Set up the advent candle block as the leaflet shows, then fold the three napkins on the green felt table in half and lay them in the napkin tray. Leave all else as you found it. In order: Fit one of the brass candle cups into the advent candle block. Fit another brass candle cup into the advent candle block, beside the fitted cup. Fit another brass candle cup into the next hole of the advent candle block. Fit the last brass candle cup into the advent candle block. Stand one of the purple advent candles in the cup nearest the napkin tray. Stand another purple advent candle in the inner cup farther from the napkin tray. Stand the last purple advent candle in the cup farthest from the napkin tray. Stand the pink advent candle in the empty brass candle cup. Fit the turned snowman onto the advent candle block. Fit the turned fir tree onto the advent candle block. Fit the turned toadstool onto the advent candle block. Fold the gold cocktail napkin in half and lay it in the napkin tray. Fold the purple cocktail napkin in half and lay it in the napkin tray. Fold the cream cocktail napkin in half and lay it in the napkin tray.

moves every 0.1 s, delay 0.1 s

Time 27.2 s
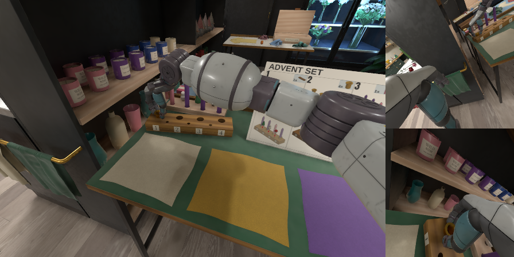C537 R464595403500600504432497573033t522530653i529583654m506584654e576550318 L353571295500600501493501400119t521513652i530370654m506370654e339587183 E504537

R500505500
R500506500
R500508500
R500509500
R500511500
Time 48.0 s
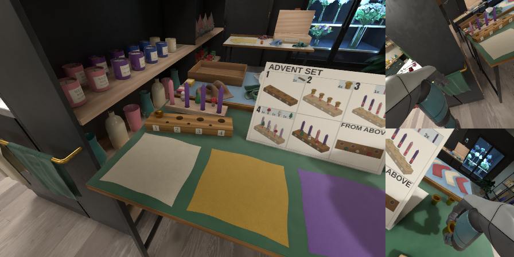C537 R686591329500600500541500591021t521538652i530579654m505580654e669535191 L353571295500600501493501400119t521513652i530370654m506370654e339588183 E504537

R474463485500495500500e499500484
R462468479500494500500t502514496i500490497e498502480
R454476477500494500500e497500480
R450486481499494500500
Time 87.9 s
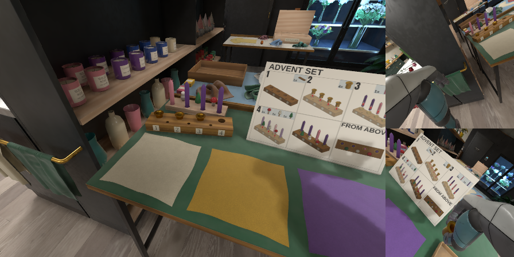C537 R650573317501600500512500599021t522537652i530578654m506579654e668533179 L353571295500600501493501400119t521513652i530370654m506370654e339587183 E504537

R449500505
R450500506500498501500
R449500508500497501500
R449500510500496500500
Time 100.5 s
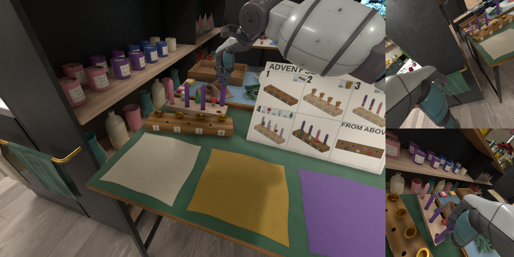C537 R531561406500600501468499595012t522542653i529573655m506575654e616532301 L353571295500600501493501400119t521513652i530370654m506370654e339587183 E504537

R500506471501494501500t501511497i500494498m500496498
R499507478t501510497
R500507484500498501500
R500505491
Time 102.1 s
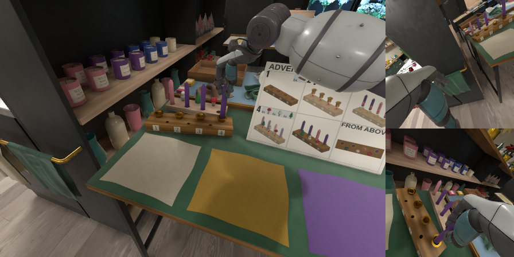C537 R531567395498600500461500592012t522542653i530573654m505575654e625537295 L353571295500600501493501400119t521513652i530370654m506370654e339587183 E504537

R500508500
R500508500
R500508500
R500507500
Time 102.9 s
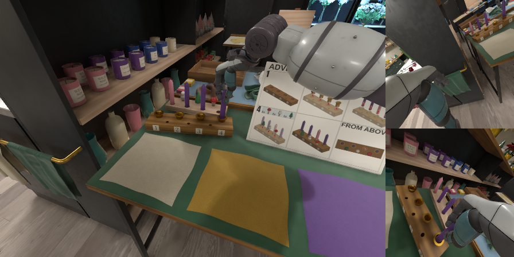C537 R531573395498600500461500592012t522542653i530573654m505575654e625540295 L353571295500600501493501400119t521513652i530370654m506370654e339587183 E504537

hold
R500501500
R500502500
R500503500
R500503500
R500504500
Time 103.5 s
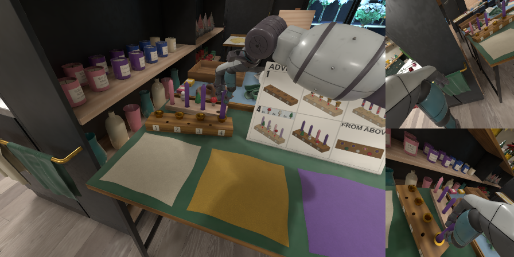C537 R531573395498600500461500592012t522542653i530573654m505575654e625540295 L353571295500600501493501400119t521513652i530370654m506370654e339587183 E504537

R500505500
R500507500t502511497
R501508500
R501508500
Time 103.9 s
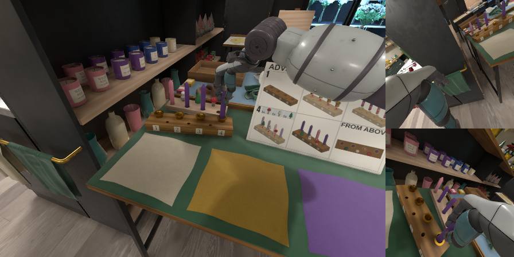C537 R531574395498600500461499592012t522542653i530573654m505574654e625541295 L353571295500600501493501400119t521513652i530370654m506370654e339587183 E504537

R501508501
Rt501512496i500493498m501496499
hold
hold
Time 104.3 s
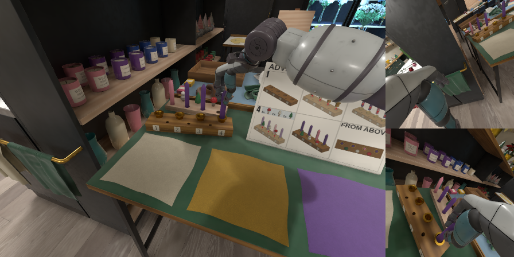C537 R531574395498600500461499592011t522542653i530572654m506574654e626541295 L353571295500600501493501400119t521513652i530370654m506370654e339587183 E504537

R501504501t501513496
R500501500t501510497i499494498
R500500500t500503499i500498499m500499499
Rt500499500i500501500m500500499
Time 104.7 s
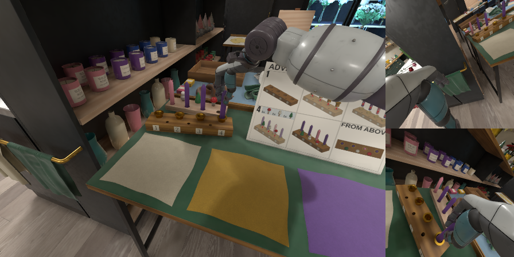C537 R531574395498600500461499592011t522542653i530572654m506575654e626541295 L353571295500600501493501400119t521513652i530370654m506370654e339587183 E504537

Rm500501500
Ri500501500m500501500
Rt500499500i500501500m500501500
Rt500497500i500503500m500503500
Rt500492500i500510500m500508500
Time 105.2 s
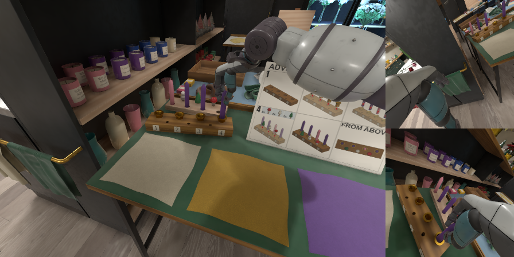C537 R531574395498600500461500592015t522540653i530574654m506576654e625541295 L353571295500600501493501400119t521513652i530370654m506370654e339587183 E504537

Rt500489500i500513500m500511500
Rt499488500i499513500m500511500
Rt499493500
hold
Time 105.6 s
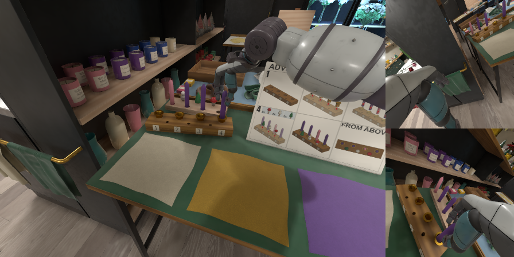C537 R531574395498600500461500592037t522529653i530587654m506587654e625541295 L353571295500600501493501400119t521513652i530370654m506370654e339587183 E504537

Ri500501500
hold
hold
hold
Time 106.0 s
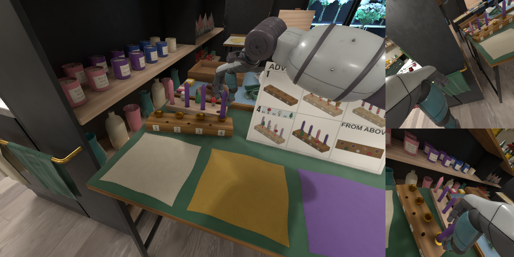C537 R531574395498600500461500592044t521526653i530590654m506590654e625541295 L353571295500600501493501400119t521513652i530370654m506370654e339587183 E504537

hold
R500492500e500493500
R500483500e499488501
R500472501e499485501
R499468501e496485503
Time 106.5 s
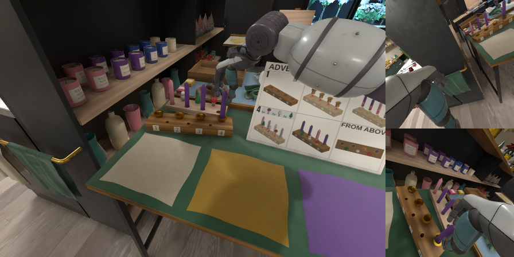C537 R531571395498600500461500592044t521526653i530590654m506590654e625538295 L353571295500600501493501400119t521513652i530370654m506370654e339587182 E504537

R498466504e493484505
R495470508
R489483517500501500500
R483493526500502499500
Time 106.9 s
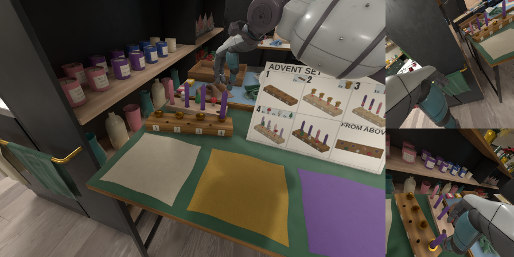C537 R529557397498600500461500592044t521526653i530590654m506590654e623532297 L353571295500600501493501400119t521513652i530370654m506370654e339587183 E504537

R477500535500503498500
R475501540501503498500e460493524
R476503538501502499500e460494522
R479506534e465498517
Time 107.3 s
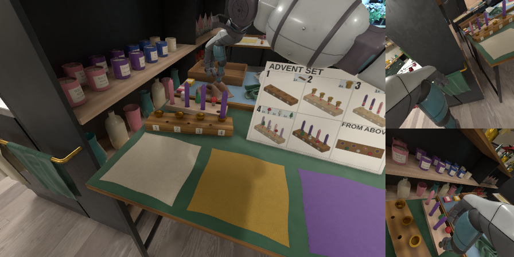C537 R522556409500600499464501593044t521526653i530590654m506590654e609530306 L353570295500600500493500400119t521513652i530370654m506370654e339587183 E504537

R483511528e472503513
R486518523e477507511
R490518518
R492513513
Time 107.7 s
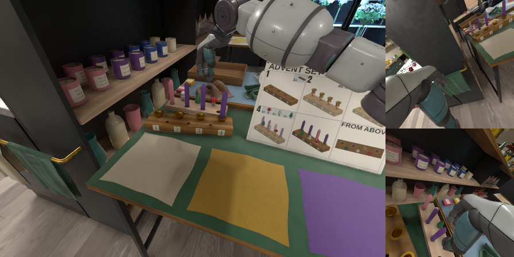C537 R514562422500600499464501593044t521526653i530590654m506590654e597530312 L353570295500600501493501400119t521513652i530370654m506370654e339587183 E504537

R496508507
hold
hold
hold
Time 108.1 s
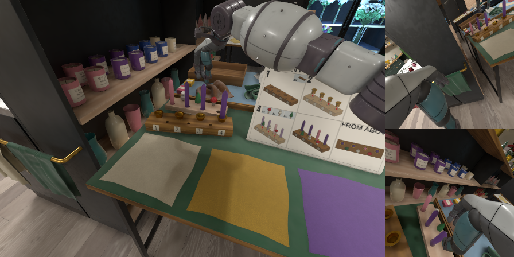C537 R512564425500600500464500593044t521526653i530590654m506590654e593532314 L353570295500600501493501400119t521513652i530370654m506370654e339587183 E504537

R501501500
hold
hold
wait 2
R500505499
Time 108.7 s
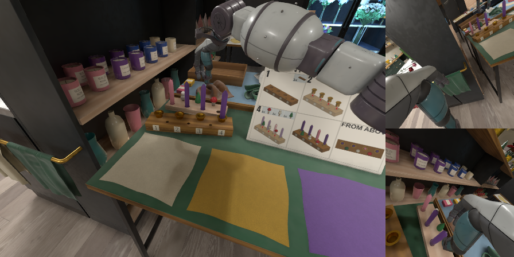C537 R513565425500600500464500593044t521526653i530590654m506590654e593532313 L353570295500600501493501400119t521513652i530370654m506370654e339587183 E504537

R500511499
R500519499
R499523500t500501500i500499500m500499500
R499525500t500502500m500500501
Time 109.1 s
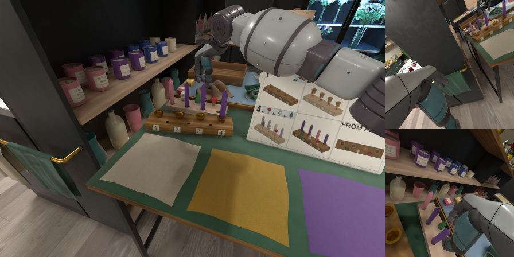C537 R513570424500600500464500593044t521526653i530590654m506590654e594534313 L353570295500600501493501400119t521513652i530370654m506370654e339587183 E504537

R499525500t501505500i500497500m500499500e502511499
R500519500t500501500i500499500m500499500e502507499
R500513500t500502500i500498500e502504499
R500506500t500498500i500500501m500499500
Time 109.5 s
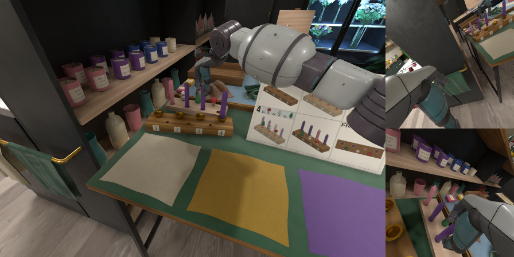C537 R513579424500600500464500593039t522529653i530588654m506589654e595539313 L353571295500600501493501400119t521513652i530370654m506370654e339587183 E504537

Ri500501500
Ri500501500
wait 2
Rt500502500i500496500m500497500
Rt500506500i500493500m500494500
Rt500509500i500490500m500491500
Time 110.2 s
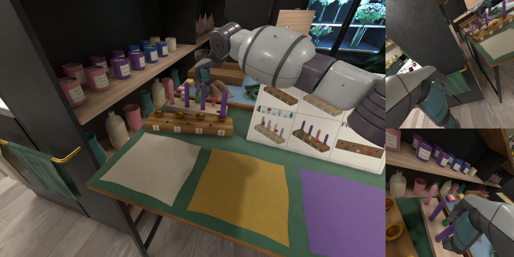C537 R513580424500600500464500593040t522528653i530588655m506588654e595539313 L353570295500600501493501400119t521513652i530370654m506370654e339587183 E504537

Rt500510500i500489500m500489500
Rt500509500i500494500m500489500
Rt500508500i500494500m500496500
Rt500499500m500497500
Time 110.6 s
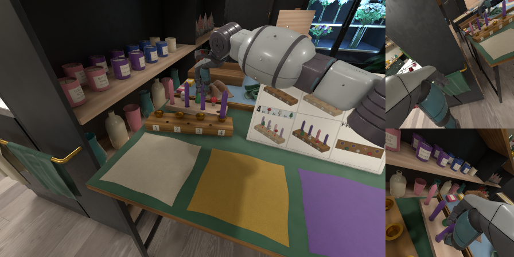C537 R513580424500600500464500593017t522539653i530576655m506576654e595539313 L353570295500600501493501400119t521513652i530370654m506370654e339587183 E504537

Rt500502499i500496499m500499499
Rt500508497i500493497m500496498
Rt501510497m500498499
Rt501511497i500493498m500496499
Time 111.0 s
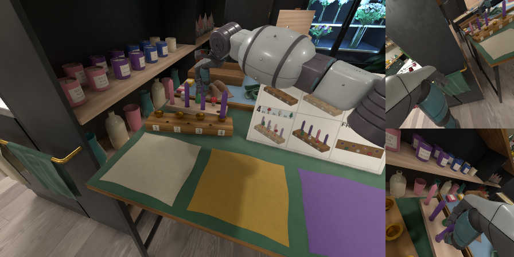C537 R513580424500600500464500593014t522539653i530573654m506574654e595539313 L353570295500600501493501400119t521513652i530370654m506370654e339587183 E504537

hold
hold
hold
hold
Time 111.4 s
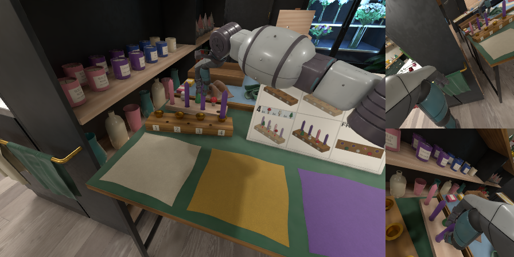C537 R513580424500600500464500593013t522540652i530573654m505573654e595539313 L353570295500600501493501400119t521513652i530370654m506370654e339587183 E504537

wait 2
R500492500
R500483500
R499473499
R499469498
R497467495
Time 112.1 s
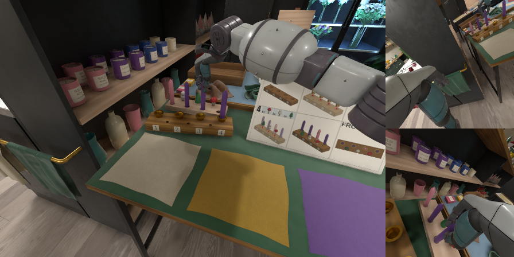C537 R512574424500600500464500593013t522540653i530573654m505573654e595537313 L353570295500600501493501400119t521513652i530370654m506370654e339587183 E504537

R494470490e501482499
R485479483
R477487479
R469495475
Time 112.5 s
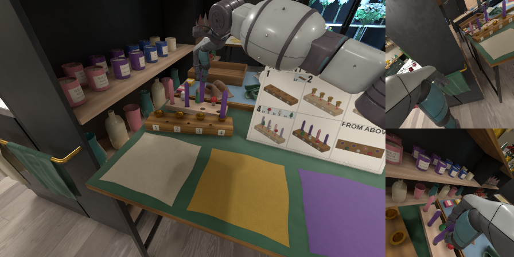C537 R510562421500600500465500593013t522540652i530573654m505573654e595530313 L353570295500600501493501400119t521513652i530370654m506370654e339587183 E504537

R467498473500499500500t501511497
R469501472500496500500t501512496i499492497m501496498
R472503473500493500500t502514496i499491497m501495498e499501500
R476505476500490500500t502514496e501502499
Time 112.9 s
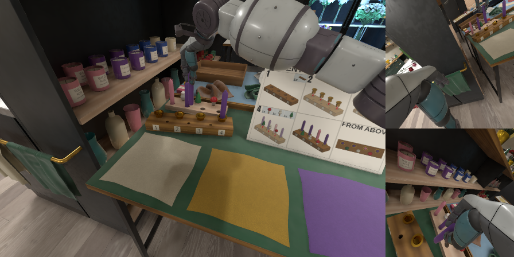C537 R497561410500600501462499593013t522540652i530573654m506573654e593530313 L353570295500600501493501400119t521513652i530370654m506370654e339587183 E504537

R479506479500488500500t501512497i500492497m500496498
R484507484500489501500t501510498i500493498
R488506489500492501500
R494504494499495501500t501511497
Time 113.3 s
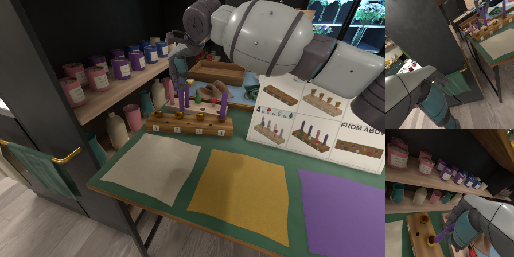C537 R488563402500600501449499586013t522540653i530572654m506573654e593532313 L353571295500600501493501400119t521513652i530370654m506370654e339587183 E504537

R497501497t501510497i500494498m500497499
hold
Rt501509498
hold
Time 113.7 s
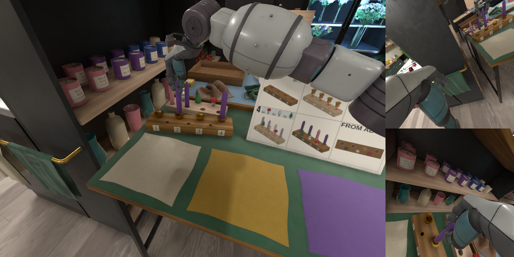C537 R486564400499600501445499584013t522540653i530573655m505573654e593534313 L353571295500600501493501400119t521513652i530370654m506370654e339587183 E504537

R500500501i499494498
R499502502500500499500
R499504502500500498500
R499505502
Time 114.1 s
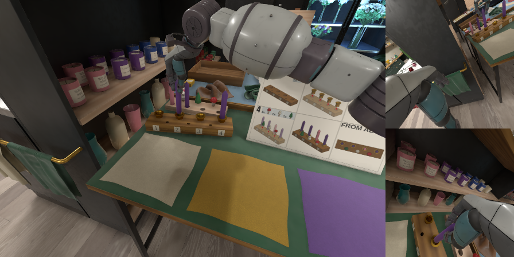C537 R486565400499600501446499584013t522540653i530573655m505573654e593534314 L353571295500600501493501400119t521513652i530370654m506370654e339587183 E504537

R499506502500500499500
R500508501
R500509500
R500509500t501508498
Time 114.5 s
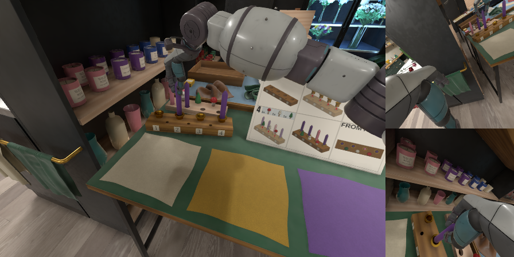C537 R486567401501600500446500584013t522540653i530573655m505573654e592534314 L353571295500600501493501400119t521513652i530370654m506370654e339587183 E504537

R500508500i500495499
R500508500
R500508500i500495498
R500508500
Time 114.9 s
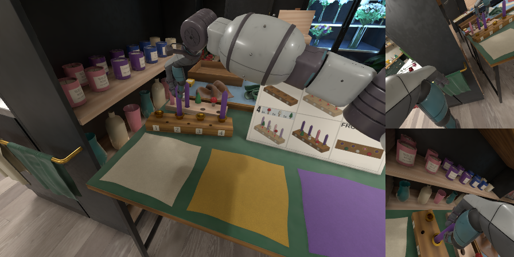C537 R486571401501600500446500584013t522540653i530573655m505573654e592536314 L353571295500600501493501400119t521513652i530370654m506370654e339587183 E504537

R500508500
R500507500e501500500
R500506500
R500505500t501510497i499494498
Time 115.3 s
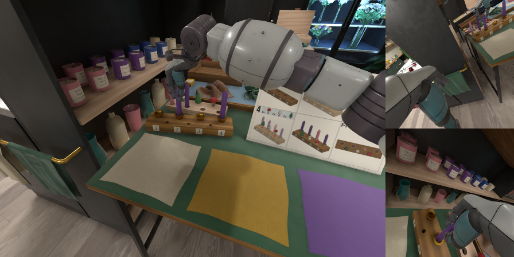C537 R486574401501600500446500584013t522540653i530573654m505573654e592538314 L353571295500600501493501400119t521513652i530370654m506370654e339587183 E504537

R500505500t501511497i499493498m501496499
Rt501513496i500492497m501495498
Rt502514496i500491497
hold
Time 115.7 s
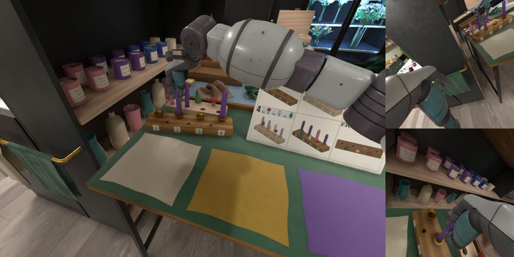C537 R486574401501600501446500584012t522541653i530573654m506573654e593537314 L353570295500600501493501400119t521513652i530370654m506370654e339587183 E504537

hold
R500502500
R500501500t501511497i500493498m500496499
R500500501t500504499i500498499m500499499
Rt500499500i500501500m500501500
hold
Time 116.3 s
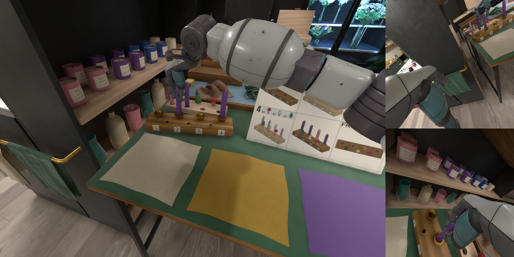C537 R486574401501600500446500584013t522540653i530573654m506574654e593537314 L353570295500600501493501400119t521513652i530370654m506370654e339587183 E504537

Rt500499500i500501500m500501500
Rt500499500
Rt500497500i500503500m500503500
Rt500493500i500509500m500509500
Rt500490500i500512500m500512500
Rt500489500i500512500m500512500
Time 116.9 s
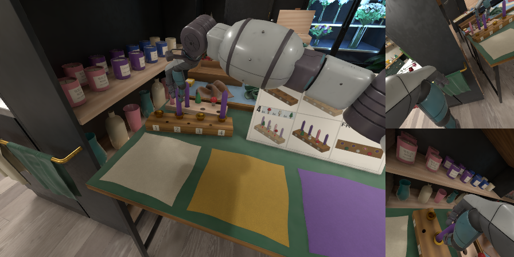C537 R486574401501600500446500584026t522534653i530580654m506581654e592537314 L353570295500600501493501400119t521513652i530370654m506370654e339587183 E504537

Rt500493500
Rt500497500
Ri500502500
hold
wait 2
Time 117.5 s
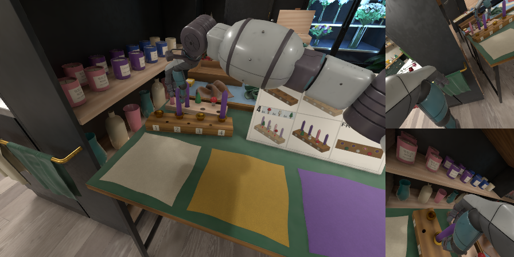C537 R486574401501600500446500584044t521526653i530590654m506590654e592537314 L353570295500600501493501400119t521513652i530370654m506370654e339587183 E504537

R500493500
R500484500
R500474499
R500470500
R500467502e495481501
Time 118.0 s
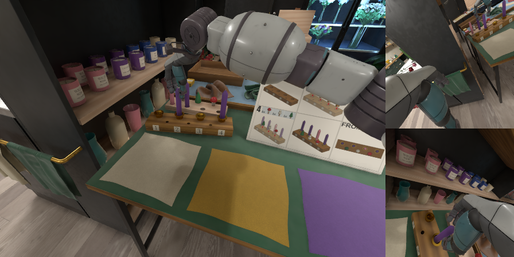C537 R486568401501600501446500584045t521526653i530590654m506590654e592535314 L353570295500600501493501400119t521513652i530370654m506370654e339587183 E504537

R502469507500501500500e494480501
R504480516500504500500
R506493526500508500500
R509500536500511500500
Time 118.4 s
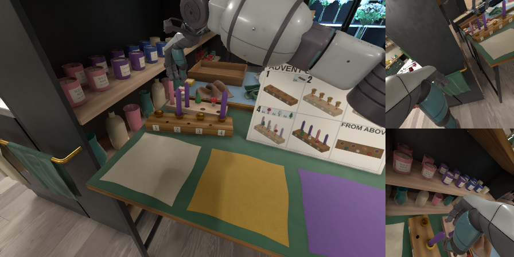C537 R487556404501600500447500585045t521526653i530590654m506590654e589528315 L353570295500600501493501400119t521513652i530370654m506370654e339587183 E504537

R510501542500512501500
R510503542500509501500e476497507
R510506540e477498506
R509514535
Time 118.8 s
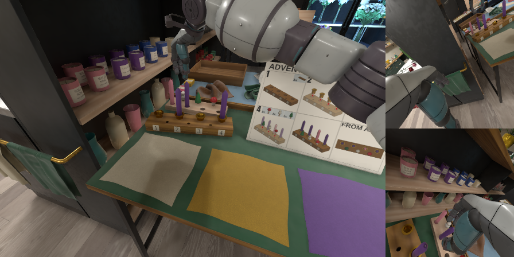C537 R491557419500600499460501592045t521526653i530590654m506590654e581527317 L353571295500600501493501400119t521513652i530370654m506370654e339587183 E504537

R507523530
R504532519
R502535508t500501500m500499500
R501534501t500502500
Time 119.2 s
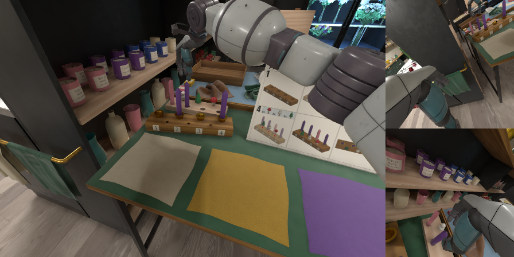C537 R493563430500600499461501592045t521526653i530590654m506590654e573530319 L353570295500600501493501400119t521513652i530370654m506370654e339587183 E504537

R501530499t500505500i499497500e506513499
R500523500t500501500i500498500m500499500
R500517500t500502500i500499500
R500510500t500505499i500497500m500497500
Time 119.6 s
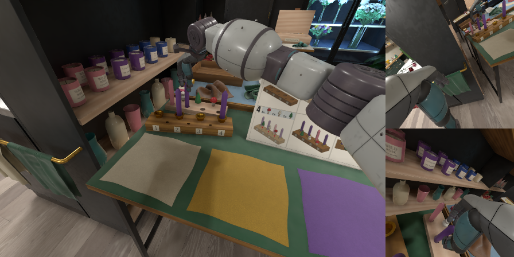C537 R494577431500600500461500592040t522529653i530588654m506589654e575537319 L353571295500600501493501400119t521513652i530370654m506370654e339587183 E504537

Rt500499500i500500501m500499500
hold
Ri500501500
Rm500501500
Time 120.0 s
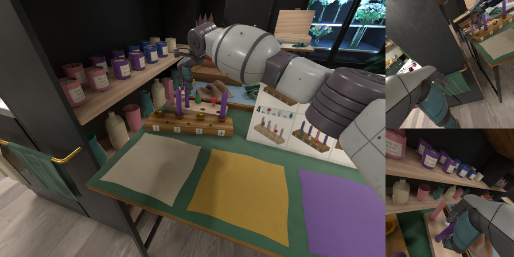C537 R494580431500600500461500592037t522530653i530588655m506587654e576538319 L353571295500600501493501400119t521513652i530370654m506370654e339587182 E504537

Rt500503500i500495499m500497500
Rt500506500i500491500m500493500
Rt500509500i500489500m500490500
Rt500510500i500489500m500489500
Rt500510500i500495500m500495500
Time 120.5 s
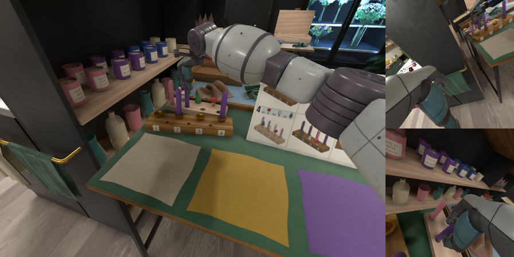C537 R494580431500600500461500592027t522534653i530580655m506582654e576538319 L353571295500600501493501400119t521513652i530370654m506370654e339587183 E504537

Rt500504500i500495500m500495500
Rt500499500i500498500m500499500
Rt501503498i500494498m500498499
Rt501510497i500492497m500498499
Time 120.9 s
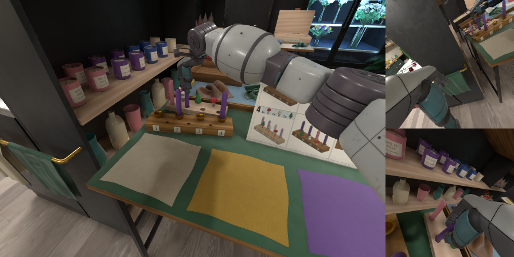C537 R494580431500600500461500592016t521539653i530574655m506575655e576538319 L353571295500600501493501400119t521513652i530370654m506370654e339587183 E504537

Rt501513496i499492497m500497498
Rt501513496i499491497m500496498
hold
Rt502513497
